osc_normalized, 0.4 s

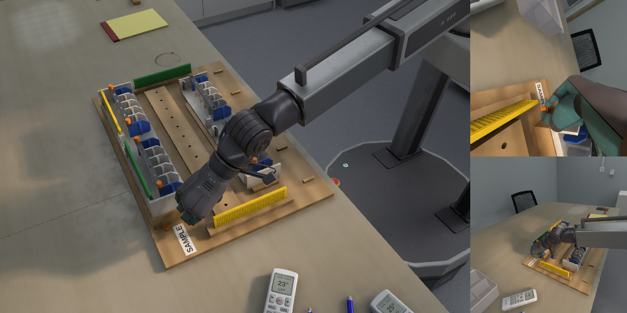R 859 99 48, 19 -35 -92, 87 50 -1, 0, tips 15 39 121, 16 62 122, 6 34 79, -8 30 71, -17 31 63. Base. Camera 1009 598 774, -31 -62 -73, -89 46 -1

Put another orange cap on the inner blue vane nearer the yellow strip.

[-0.180, -0.211, 0.397, -0.002, -0.003, -0.069, 0.99, 0.000, 0.000, 0.000, 0.000, 0.000, 0.000, 0.000, 0.000, 0.000, 0.000, 0.000, 0.000, 0.000, 0.000, 0.000, 0.000, 0.000, 0.000]
